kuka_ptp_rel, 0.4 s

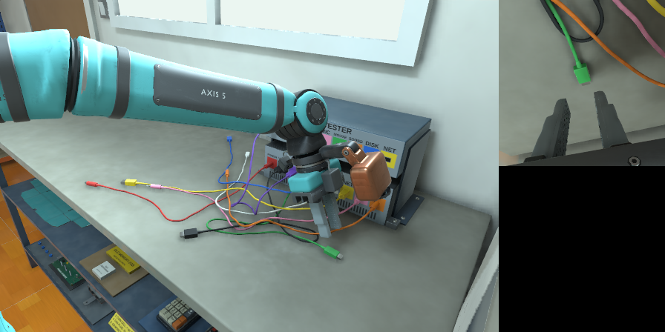R joints 19 -1 108 -26 68 83, 596 -281 67, -2 -42 -91, 100 -5 0, 28. Base. Camera 99 -491 465, 68 57 -46, 65 -76 1

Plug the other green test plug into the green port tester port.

PTP_REL {A1 0.59, A2 0.64, A3 2.69, A4 -0.36, A5 -4.61, A6 -2.10}
